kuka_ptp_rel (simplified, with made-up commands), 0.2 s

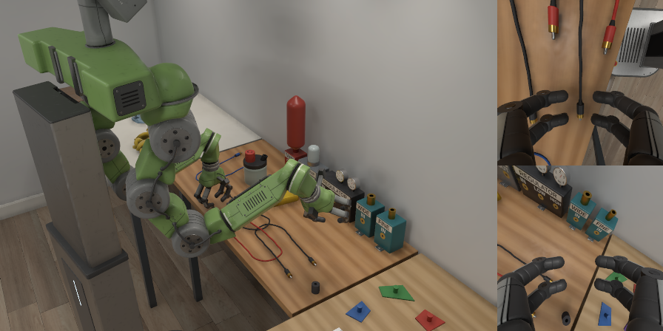R joints 26 -29 47 101 45 -100 73, 496 -334 189, 62 -4 -79, 32 -90 29, 40, tips 18 -28 131, 18 28 131, -18 28 131, -18 -28 131. L joints -7 -11 18 99 131 134 138, 406 155 33, 0 0 -100, -100 -1 0, 32, tips 18 24 131, 18 -24 131, -18 -24 131, -18 24 131. Torso joints 738. Base. Camera -417 -1100 1061, 53 68 -51, 77 -64 -5

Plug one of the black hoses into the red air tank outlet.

R: GRIP(40.1)
L: PTP_REL {A1 0.02, A2 0.70, A3 -2.69, A4 -0.83, A5 3.43, A6 -5.43, A7 4.31}
L: GRIP(26.8)
L: SET_thumb({thumb_x 0.0, thumb_y -1.1, thumb_z 0.0})
L: SET_index({index_x 0.0, index_y 1.5, index_z 0.0})
L: SET_middle({middle_x 0.0, middle_y 1.5, middle_z 0.0})
L: SET_ring({ring_x 0.0, ring_y -1.5, ring_z 0.0})
